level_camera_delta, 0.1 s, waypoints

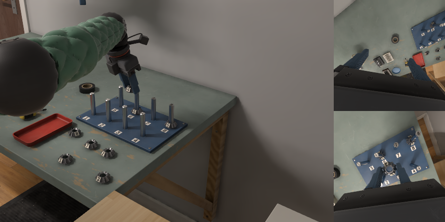R -100 488 1035, 23 95 20, 65 0 -76, 39. L -297 281 1335, 0 100 0, 23 0 -97, 110. Camera 625, 1 48 88, 100 -3 0

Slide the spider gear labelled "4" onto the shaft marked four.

R537507420500493500461 L500500500500500500500
